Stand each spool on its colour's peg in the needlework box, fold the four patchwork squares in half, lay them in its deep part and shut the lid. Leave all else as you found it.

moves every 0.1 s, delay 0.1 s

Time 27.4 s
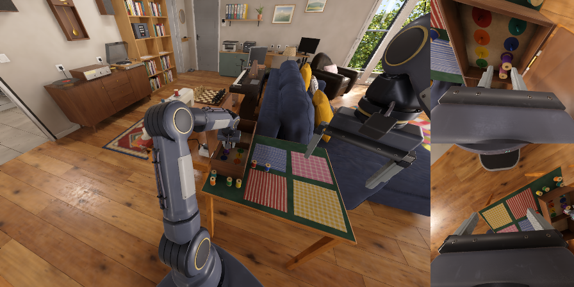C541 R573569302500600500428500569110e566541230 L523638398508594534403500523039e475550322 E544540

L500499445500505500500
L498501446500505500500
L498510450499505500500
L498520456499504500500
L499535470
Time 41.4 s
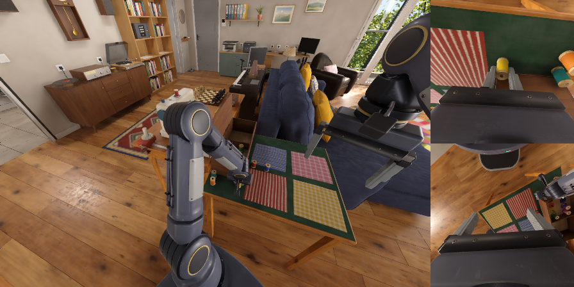C541 R573569302500600500428500569110e566541231 L535669361512594533406500534027e487551323 E544540

hold
hold
hold
L499491498
L499481498
L499468498
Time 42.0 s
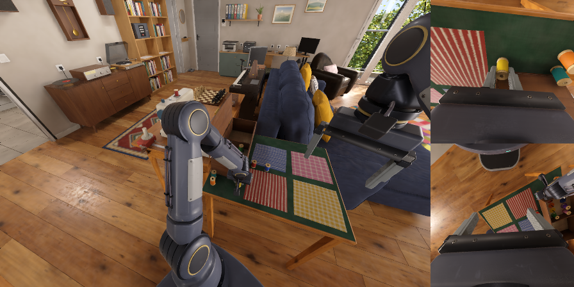C541 R573569302500600500428500569110e566541231 L535667361512594532406500534026e486550323 E544540

L500459498
L499451498
L499448498
L500447502
L501451509
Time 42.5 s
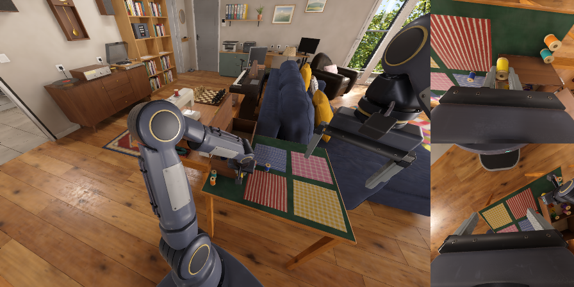C541 R573569302500600500428500569110e566541231 L535644361512594532406500534026e473545311 E544540

L502464525
L503479541
L504492550
L504499552
L504505549
